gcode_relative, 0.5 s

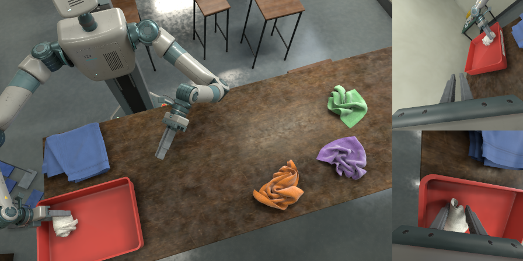R 745 -358 39, 0 36 -93, 0 93 36, 48. L 690 160 320, 70 -63 -33, -63 -35 -69, 13. Base. Camera 1030 245 1238, -40 8 -91, 27 96 -4

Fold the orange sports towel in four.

T1 G91 G1 X-15.2 Y-5.1 Z11.1 A-1.6 B-0.2 C0.0 S50.6
